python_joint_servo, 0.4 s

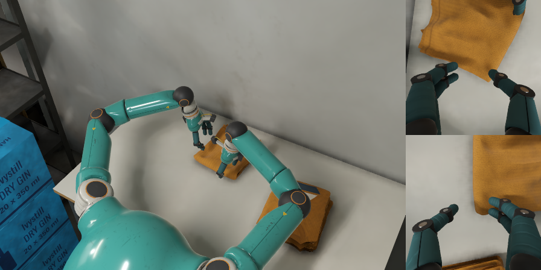R joints 115 36 -62 86 87 -87 71, 546 65 71, 9 24 -97, 99 4 10, 55, tips 0 -37 146, 12 36 147, -12 36 147. L joints 107 71 -58 94 -88 85 -111, 604 207 89, 21 -18 -96, -92 -36 -14, 55, tips 0 37 146, 12 -36 147, -12 -36 146. Torso joints 336. Camera -362 -589 1327, 55 46 -70, 60 -80 -5
right.servo_j([2.016, 0.623, -1.079, 1.494, 1.511, -1.522, 1.246])
right.gripper.move(0.055)
right.move_thumb(0.000, -0.037, 0.146)
right.move_index(0.012, 0.036, 0.147)
right.move_middle(-0.012, 0.036, 0.147)
left.servo_j([1.863, 1.244, -1.021, 1.646, -1.535, 1.480, -1.945])
left.gripper.move(0.055)
left.move_thumb(0.000, 0.037, 0.146)
left.move_index(0.012, -0.036, 0.147)
left.move_middle(-0.012, -0.036, 0.146)
torso.move(0.336)

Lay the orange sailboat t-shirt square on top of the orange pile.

right.servo_j([2.011, 0.627, -1.073, 1.503, 1.512, -1.517, 1.267])
left.servo_j([1.810, 1.301, -0.992, 1.732, -1.472, 1.469, -2.109])
left.gripper.move(0.056)
left.move_middle(-0.012, -0.036, 0.147)
